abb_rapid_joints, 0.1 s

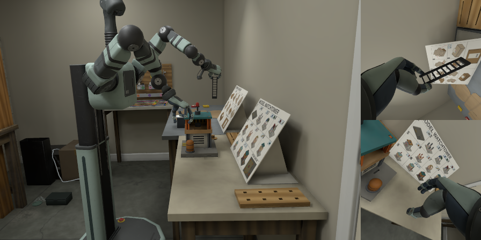R joints 129 31 58 138 66 21 12, 424 -138 1002, -1 1 -100, 100 -1 -1, 52, tips 12 7 105, 20 71 105, 5 72 106, -9 34 55. L joints 143 12 32 101 80 7 -34, 533 342 1157, -12 81 -57, -99 -15 -1, 16, tips 12 -19 104, 13 -58 106, 5 -37 58, -8 -35 51. Torso joints 765. Base. Camera 663 -1297 1267, -20 95 -22, 98 20 -4
T_ROB_R: MoveAbsJ [128.8,31.0,57.7,137.5,66.2,21.0,12.2], vmax, fine, tool0;
T_ROB_R: g_MoveTo 52.1;
T_ROB_R: Set_thumb [12.3,6.6,104.5];
T_ROB_R: Set_index [19.6,71.0,105.3];
T_ROB_R: Set_middle [5.4,71.6,105.6];
T_ROB_R: Set_ring [-8.7,33.8,55.4];
T_ROB_L: MoveAbsJ [142.9,11.6,31.8,101.0,80.5,7.2,-33.9], vmax, fine, tool0;
T_ROB_L: g_MoveTo 15.5;
T_ROB_L: Set_thumb [11.8,-19.1,104.4];
T_ROB_L: Set_index [12.8,-57.8,105.7];
T_ROB_L: Set_middle [5.1,-36.6,57.6];
T_ROB_L: Set_ring [-8.2,-34.9,51.0];
Set_torso [764.6];
Set_base [0.0,0.0,0.0];

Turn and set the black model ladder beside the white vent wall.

T_ROB_R: MoveAbsJ [129.0,31.1,57.8,137.5,66.3,20.8,12.1], vmax, fine, tool0;
T_ROB_R: g_MoveTo 52.0;
T_ROB_R: Set_thumb [12.5,6.3,104.5];
T_ROB_R: Set_index [19.6,71.2,105.3];
T_ROB_R: Set_middle [5.3,71.8,105.6];
T_ROB_R: Set_ring [-8.7,33.8,55.5];
T_ROB_L: MoveAbsJ [145.9,6.8,25.6,99.2,80.9,-3.2,-30.4], vmax, fine, tool0;
T_ROB_L: g_MoveTo 0.4;
T_ROB_L: Set_thumb [12.0,-24.2,103.5];
T_ROB_L: Set_index [13.2,-52.5,104.7];
T_ROB_L: Set_middle [5.0,-36.6,58.4];
T_ROB_L: Set_ring [-8.2,-34.9,50.9];
Set_torso [763.4];
